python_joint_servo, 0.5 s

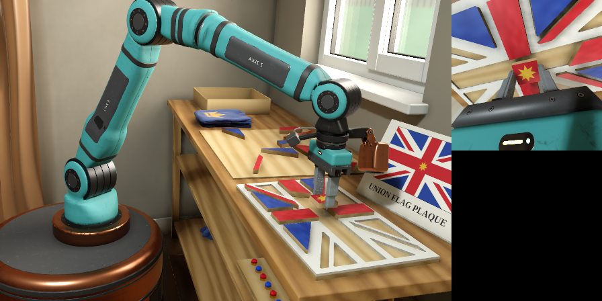R joints 74 25 82 0 72 -53, 291 -801 805, 0 1 -100, 36 93 1, 46. Camera -480 -1409 1202, 59 75 -30, 79 -61 5
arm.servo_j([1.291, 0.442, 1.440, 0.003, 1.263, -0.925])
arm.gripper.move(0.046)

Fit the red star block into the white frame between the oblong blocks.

arm.servo_j([1.296, 0.453, 1.437, 0.005, 1.248, -0.939])
arm.gripper.move(0.036)
